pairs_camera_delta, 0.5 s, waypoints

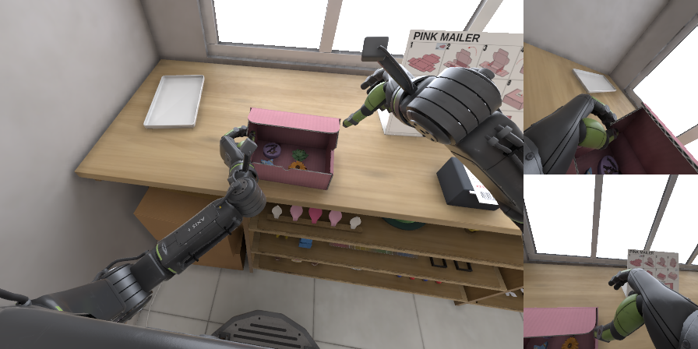R 192 -138 482, -30 14 94, 54 -79 29, 80, tips 15 -1 124, 24 94 125, 6 94 125, -10 40 66, -21 39 60. L -33 -109 658, 45 -54 71, 88 37 -28, 0, tips 16 -41 124, 25 -53 125, 8 -54 124, -10 -43 56, -22 -42 51. Base. Head 8 53. Camera 1373, 0 -60 -80

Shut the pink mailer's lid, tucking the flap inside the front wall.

R: position x=-86 y=-33 z=+42 rotation rx=-9.9 ry=+7.4 rz=-24.0 grip=-1 thumb thumb_x=+0 thumb_y=+0 thumb_z=+0 index index_x=+0 index_y=+0 index_z=+0 middle middle_x=+0 middle_y=+0 middle_z=+0 ring ring_x=+0 ring_y=+0 ring_z=+0 little little_x=+0 little_y=+1 little_z=-1 | L: position x=+0 y=+1 z=+2 rotation rx=-0.3 ry=+0.2 rz=+0.3 thumb thumb_x=+1 thumb_y=-28 thumb_z=-14 index index_x=-4 index_y=+13 index_z=-6 middle middle_x=-2 middle_y=+13 middle_z=-7 ring ring_x=+0 ring_y=+0 ring_z=+0 little little_x=+1 little_y=+1 little_z=+1 | base forward=+0 left=+0 turn_left=+0.0 | head pan=+0.1 tilt=-0.1
